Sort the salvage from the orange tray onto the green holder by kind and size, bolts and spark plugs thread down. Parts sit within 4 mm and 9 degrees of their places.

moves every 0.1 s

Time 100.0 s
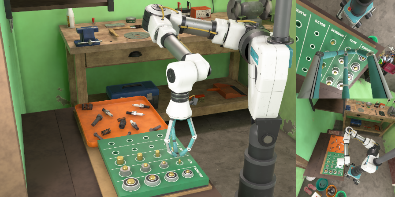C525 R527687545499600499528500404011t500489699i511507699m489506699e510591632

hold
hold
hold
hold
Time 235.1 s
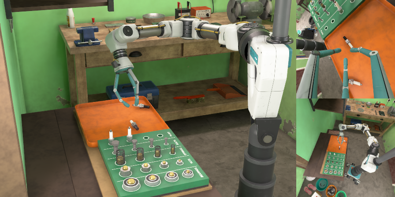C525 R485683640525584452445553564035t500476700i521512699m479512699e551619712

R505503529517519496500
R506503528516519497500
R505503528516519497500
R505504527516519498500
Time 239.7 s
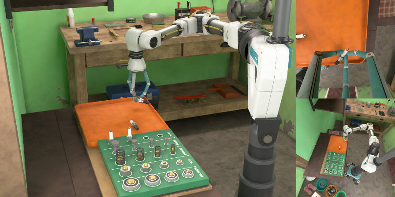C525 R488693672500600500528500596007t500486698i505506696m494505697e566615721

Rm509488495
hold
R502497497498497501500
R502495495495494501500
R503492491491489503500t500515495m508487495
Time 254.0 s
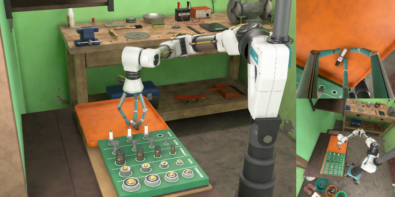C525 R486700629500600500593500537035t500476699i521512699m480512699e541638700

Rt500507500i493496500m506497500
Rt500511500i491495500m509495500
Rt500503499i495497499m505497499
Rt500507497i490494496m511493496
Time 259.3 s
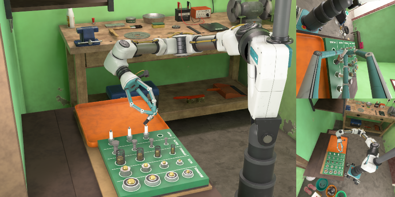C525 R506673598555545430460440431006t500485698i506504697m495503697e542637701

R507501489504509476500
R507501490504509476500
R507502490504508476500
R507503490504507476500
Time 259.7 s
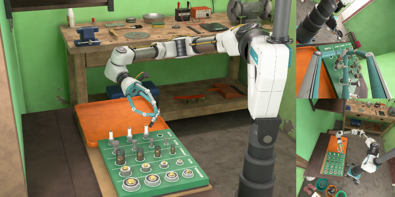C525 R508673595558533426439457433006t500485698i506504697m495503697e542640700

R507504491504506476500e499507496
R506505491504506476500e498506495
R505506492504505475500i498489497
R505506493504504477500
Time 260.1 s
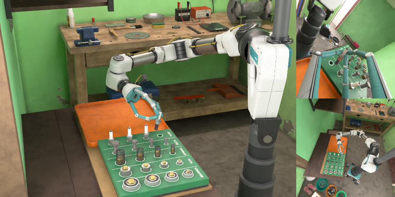C525 R510674592560520423426478436006t500485698i506504697m495503697e541642698

R504506495504503480500
R503505496503502485500e501512495
hold
R502500498
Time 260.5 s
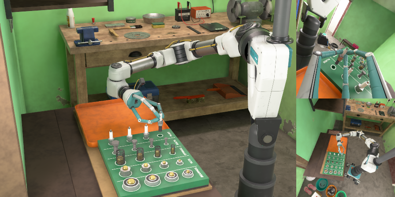C525 R511676591561511422422495438006t500485698i506504697m495503697e541646696

hold
hold
hold
R501508499502500502500
R502516499503500504500
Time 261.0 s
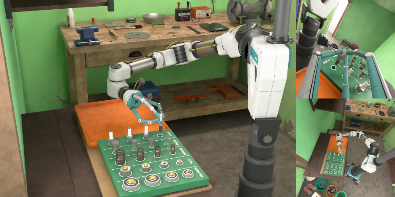C525 R511676591561511422422496438006t500485698i506504697m495503697e541646696

R502518499503500504500
R502515499
R501511499
R501510499
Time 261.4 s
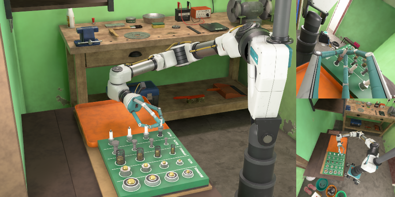C525 R511682591561515422422495438006t500485698i506504697m495503697e542647696

R501509499
R501509499
R501506499
hold
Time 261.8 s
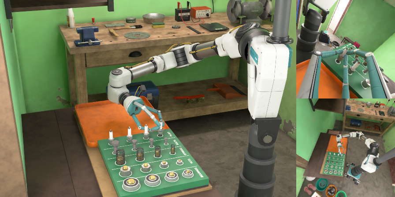C525 R511685591561515422422495438006t500485698i506504697m495503697e542649695

hold
hold
Rt500514495i498493498m505492497
Rt500505499i499497500m501497499
Rt500499500i501500500m499500500
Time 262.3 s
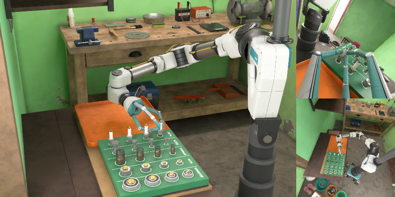C525 R511685591561515422422495438007t500484698i506504697m495504697e542649695

Rt500499500i501500500m499500500
Rt500499500i502501500m498501500
Rt500499500i503501500m498501500
Rt500498500i504501500m497501500
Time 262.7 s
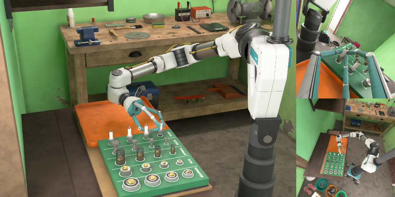C525 R511685591561515422422495438012t500482699i508506697m493505697e542649695

hold
Ri504502501m496502501
Ri505503501m494503501
Ri505503502m494503502
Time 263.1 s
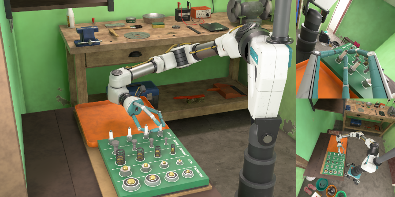C525 R511685591561515422422495438019t500480699i513507698m488507698e542649695

Ri504502501m495503501
Rt500500501m497502501
hold
Ri501501500
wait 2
R497496504
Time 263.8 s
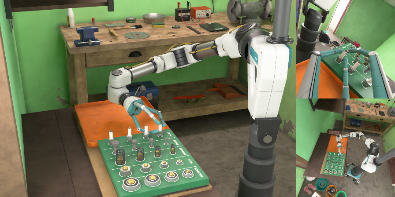C525 R511685591561515422422495438027t500480700i517510699m483510699e542649695

R492490510
R487476516
R485462519e497480508
R485451521
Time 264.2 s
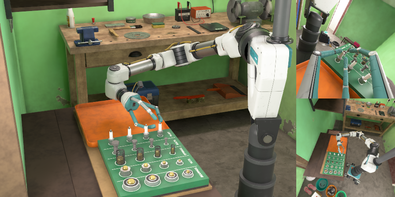C525 R508680595561515422422495438027t500480700i517510699m483510699e541646696

R486448520
R490461514
R495477507
hold
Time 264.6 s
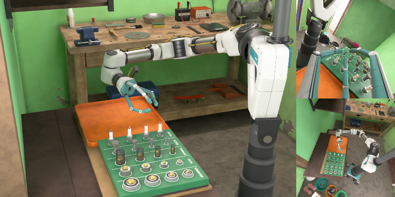C525 R504667601561515422422495438027t500480700i518510699m483510699e540640698

hold
hold
hold
hold
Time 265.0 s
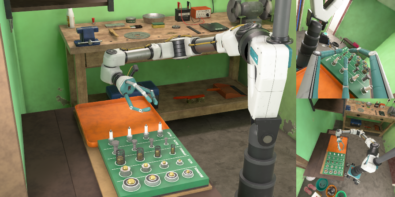C525 R504666601561515422422495438027t500480700i518510699m483510699e540640698

hold
hold
hold
hold
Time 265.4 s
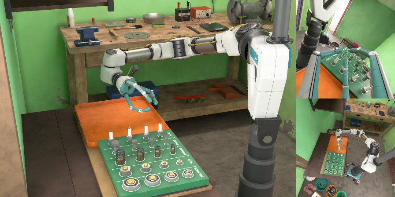C525 R504666601561515422422495438027t500480700i518510699m483510699e540640698

done
